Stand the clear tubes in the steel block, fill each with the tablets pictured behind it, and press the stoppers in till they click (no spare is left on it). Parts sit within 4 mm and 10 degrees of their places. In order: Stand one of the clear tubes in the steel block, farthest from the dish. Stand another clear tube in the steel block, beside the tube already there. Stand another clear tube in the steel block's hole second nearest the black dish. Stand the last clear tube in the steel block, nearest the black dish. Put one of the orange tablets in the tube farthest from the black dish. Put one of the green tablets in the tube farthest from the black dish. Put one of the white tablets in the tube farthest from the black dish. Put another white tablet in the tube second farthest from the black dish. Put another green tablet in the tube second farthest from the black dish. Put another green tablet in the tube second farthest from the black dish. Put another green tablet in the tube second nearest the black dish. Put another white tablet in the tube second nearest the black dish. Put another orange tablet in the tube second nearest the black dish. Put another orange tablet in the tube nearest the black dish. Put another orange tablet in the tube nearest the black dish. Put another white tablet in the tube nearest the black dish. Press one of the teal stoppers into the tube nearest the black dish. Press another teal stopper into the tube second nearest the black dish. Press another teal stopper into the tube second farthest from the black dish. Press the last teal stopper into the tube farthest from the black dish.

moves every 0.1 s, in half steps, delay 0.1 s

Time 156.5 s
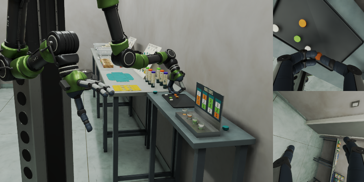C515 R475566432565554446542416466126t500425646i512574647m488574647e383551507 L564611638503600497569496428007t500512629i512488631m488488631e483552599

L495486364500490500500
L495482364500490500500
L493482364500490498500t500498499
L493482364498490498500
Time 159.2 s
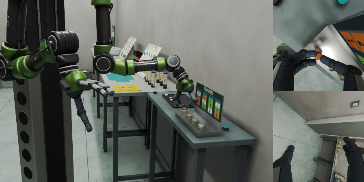C515 R475566432565554446542416466126t500425646i512574647m488574647e383551508 L566610574506600496580493441007t500512629i512488631m488488631e462556583

L498500500
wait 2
Lt500499499i500501500m500501500
L498498500t500501500i500501500m500501500
Lt500502500i500498500m500498500
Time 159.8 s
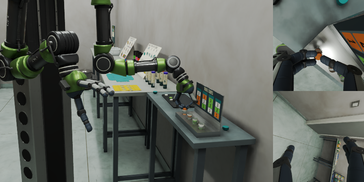C515 R475566432565554446542416466126t500425646i512574647m488574647e383551508 L566611574506600496580493441007t500513629i512488631m488488631e462556583

Lt500503500i500497500m500497500
Lt500507500i500492500m500492500
Lt500511500i500489500m500488500
hold
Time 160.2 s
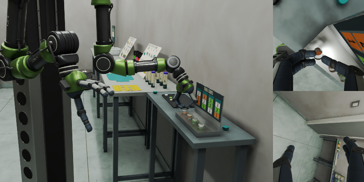C515 R475566432565554446542416466126t500425646i512574647m488574647e383551508 L566611574506600496580493441017t500518629i512483631m488483631e462556583

Li500494500m500494500
hold
hold
L498492500
L498482500
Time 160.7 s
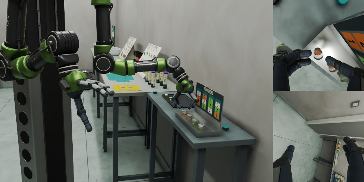C515 R475566432565554446542416466126t500425646i512574647m488574647e383551508 L566611574506600496580493441032t500525629i512476631m488476631e462556583

L495476513500498500500
L487478536500490500500
L478490568500482500500
L468504597502472500500
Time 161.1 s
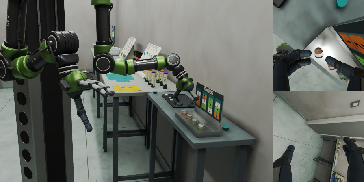C515 R475567432565554446542416466126t500425646i512574647m488574647e383551508 L565607577506600496582493443032t500525629i512476631m488476631e460556583

L465512620502466500500
L465512632502460502500
L473510639502458502500
L486508642502456502500
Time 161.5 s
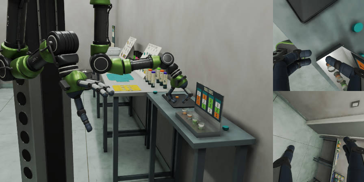C515 R475566432565554446542416466126t500425646i512574647m488574647e383551508 L559609597507600498592493460032t500525629i512476631m488476631e457555581

L497508646502456502500
L503510647500456502500
L503512645500456502500
L500512643500456500500
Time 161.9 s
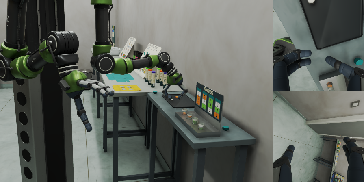C515 R475566432565554446542416466126t500425646i512574647m488574647e383551508 L558611621506600499599494485032t500525629i512476631m488476631e464556583

L496508634502460498500
L495504620502464498500
L495506591502472498500
L499516562502480500500
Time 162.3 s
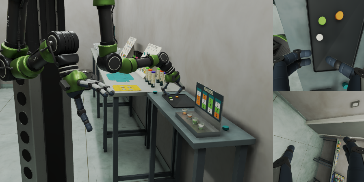C515 R475566432565554446542416466126t500425646i512574647m488574647e383551508 L558613644507600500599493508032t500525629i512476631m488476631e470555589

L499520533
L499514513502496500500
hold
hold
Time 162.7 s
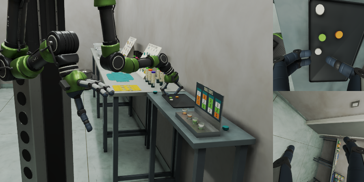C515 R475566432565554446542416466126t500425646i512574647m488574647e383551508 L558615650507600501599493514032t500525629i512476631m488476631e472555590

hold
hold
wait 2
L500518500t500495501i500505500m500505500
L500536500
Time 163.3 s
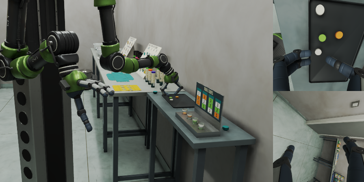C515 R475566432565554446542416466126t500425646i512574647m488574647e383551508 L558615650507600501599493514032t500525629i512476631m488476631e472555590

L500540498t500495500i500505500m500505500
L498528498t500495500i500505500m500505500
L498514498t500495500i500505500m500505500
Lt500495500i500505500m500505500
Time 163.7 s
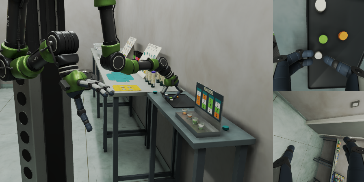C515 R475566432565554446542416466126t500425646i512574647m488574647e383551508 L558622650507600501599493514019t500518630i512482631m488482631e472555591

L498500500t500495500i500505500m500505500
Lt500495500i500505500m500505500
Lt500495500i500505500m500505500
Lt500499499i500501499m500501499
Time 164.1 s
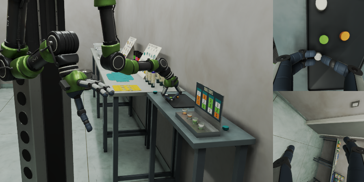C515 R475566432565554446542416466126t500425646i512574647m488574647e383551508 L558622650507600501599493514009t500513630i512487631m488487631e472555591

Lt500498498i500502498m500502498
Lt500498498i500502498
L498494500t500497499i500503499m500502499
L497486497t500497499
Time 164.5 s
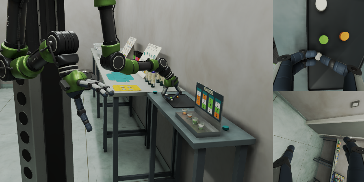C515 R475566432565554446542416466126t500425646i512574647m488574647e383551508 L558622650507600501599493514007t500512629i512488631m488488630e472555591

L499476486500504500500
L499470469498508500500t500498499i500501499
L501470438498516502500
L503474409498522502500
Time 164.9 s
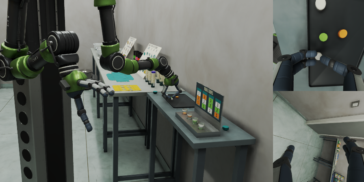C515 R475566432565554446542416466126t500425646i512574647m488574647e383551508 L558618647507600501599493512007t500512629i512488631m488488631e470555589

L503478383500528502500
L505478372500532502500
L504474368500534502500
L502472369498536502500t500497498
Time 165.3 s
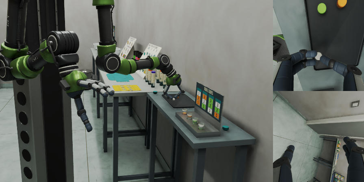C515 R475566432565554446542416466126t500425646i512574647m488574647e383551508 L559614628505600500600495495007t500512629i512488631m488488631e464556584

L502472367498536500500i500502499
L502472367498534498500
L504474366498534498500
L506474368498534498500
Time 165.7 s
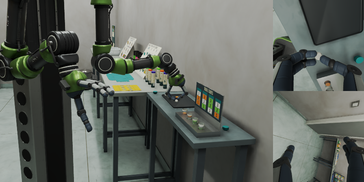C515 R475566432565554446542416466126t500425646i512574647m488574647e383551507 L560610605505600500597495475007t500512629i512488631m488488631e458556581

L508476369498534498500
L510474375498532498500
L511476389498528498500
L513478407498524498500
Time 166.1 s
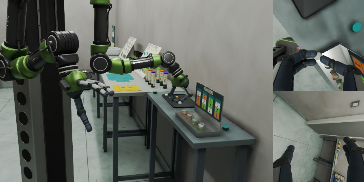C515 R475566432565554446542416466126t500425646i512574647m488574647e383551508 L562606583505600498590494457007t500512629i512488631m488488631e457555583

L510490432498518498500
L506500454498512498500
L501506475t500498499i500501500
hold
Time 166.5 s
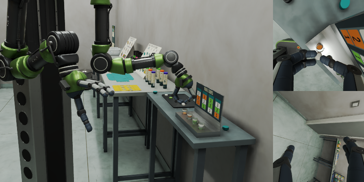C515 R475566432565554446542416466126t500425646i512574647m488574647e383551508 L564604572506600497585494448007t500512629i512488631m488488631e459556583

hold
hold
hold
hold
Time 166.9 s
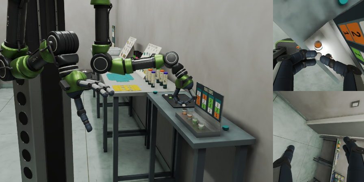C515 R475566432565554446542416466126t500425646i512574647m488574647e383551508 L564605571506600497585493448007t500512629i512488631m488488631e459556583

hold
L506508511
L510518518
L513524522
L510526516
L504522509
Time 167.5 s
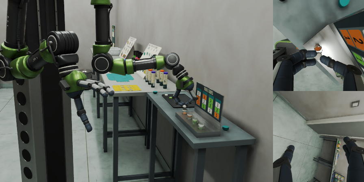C515 R475566432565554446542416466126t500425646i512574647m488574647e383551508 L565608573506600496585493448007t500512629i512488631m488488631e461556583

L501518504
hold
hold
hold
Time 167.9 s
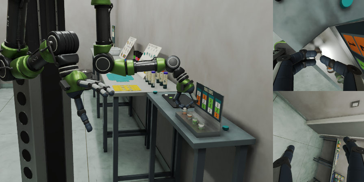C515 R475566432565554446542416466126t500425646i512574647m488574647e383551508 L566611574506600496585493448007t500512629i512488631m488488631e461556583

Lm500501500
Lt500499500
Lt500501500i500499500m500499500
Lt500503500i500498500m500498500
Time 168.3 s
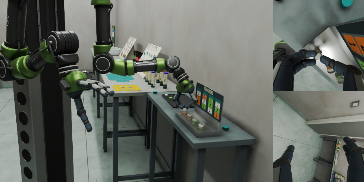C515 R475566432565554446542416466126t500425646i512574647m488574647e383551508 L566611574506600497585493448007t500512629i512488631m488488631e461556583

Lt500504500i500496500m500496500
Lt500511500i500490500m500490500
L498498500t500515500i500486500m500486500
hold
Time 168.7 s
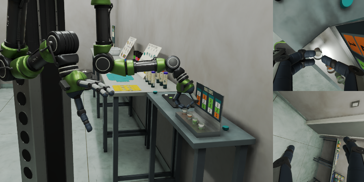C515 R475566432565554446542416466126t500425646i512574647m488574647e383551508 L566611574506600497585493448021t500520629i512481631m488481631e461556583

hold
hold
L498496500
L498486500
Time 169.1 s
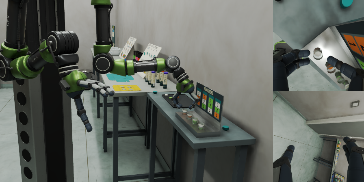C515 R475566432565554446542416466126t500425646i512574647m488574647e383551508 L566611574506600497585493448040t500529629i512472631m488472631e461556583

L497474503
L487456515498498498500
L476440532497498497500
L469422554494496493500
